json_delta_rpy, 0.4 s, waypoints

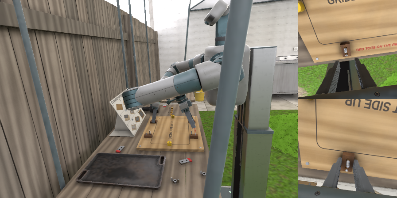R 493 -302 821, 22 0 -98, 0 100 0, 31. L 198 -64 891, -37 0 -93, 0 -100 0, 42. Base. Camera 253 1015 1372, 19 -94 -27, -98 -18 -8

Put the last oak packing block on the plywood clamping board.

{"right": {"position": {"x": -5.6, "y": 2.6, "z": -3.2}, "rotation": {"roll": 0.0, "pitch": 0.5, "yaw": 0.2}, "grip": 0.18}, "left": {"position": {"x": 0.4, "y": -0.2, "z": 0.0}}, "base": {"forward": 0.1, "left": 0.1, "turn_left": 0.0}}
